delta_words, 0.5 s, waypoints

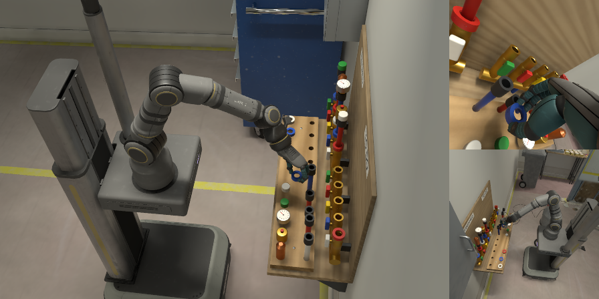R 135 1209 925, 2 100 -3, 69 -3 -72, 26, tips 12 18 104, 21 57 105, 5 57 105. Base. Camera 1348, -5 76 65, 100 7 0

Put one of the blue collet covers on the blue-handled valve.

R right 63 up 58 near 137 tipaway 0 close 15t502514497i499494498m500494498 B500500500
